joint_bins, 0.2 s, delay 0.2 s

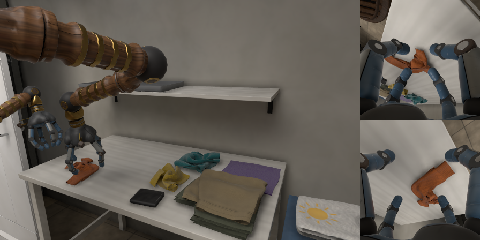R joints 17 80 -112 106 61 -70 2, 581 84 113, 19 7 -98, -11 99 5, 130, tips 0 -75 179, 76 0 179, 0 75 179, -76 0 179. L joints 61 35 -51 90 53 -115 -94, 627 412 125, -7 -37 -93, 16 91 -38, 60, tips 0 39 179, 40 0 179, 0 -40 179, -39 0 179. Torso joints 433. Base. Camera -96 -759 545, 85 46 -25, 47 -88 -3

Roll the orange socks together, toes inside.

128 128 128 128 128 128 128 254 128 120 127 144 128 120 128 137 126 111 128 118 128 128 128 128 128 128 128 78 128 128 128 128 128 128 128 128 128 128 128 128 128 128 128 128
